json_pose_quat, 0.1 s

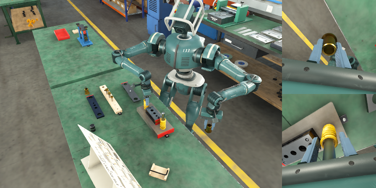R 416 -79 93, -1 0 -100, -70 -71 0, 47. L 459 378 121, 0 0 -100, 25 -97 0, 29. Base. Camera 1413 579 1067, -65 -46 -61, -55 83 -4
{"right": {"position": [0.416, -0.079, 0.093], "rotation": [0.001, -0.926, 0.378, 0.004], "gripper": 0.047}, "left": {"position": [0.459, 0.378, 0.121], "rotation": [0.001, 0.992, 0.128, 0.000], "gripper": 0.029}, "base": [0.000, 0.000, 0.000]}

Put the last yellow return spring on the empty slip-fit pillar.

{"right": {"position": [0.416, -0.079, 0.100]}, "left": {"position": [0.459, 0.376, 0.128], "rotation": [0.001, 0.992, 0.126, 0.000], "gripper": 0.001}}
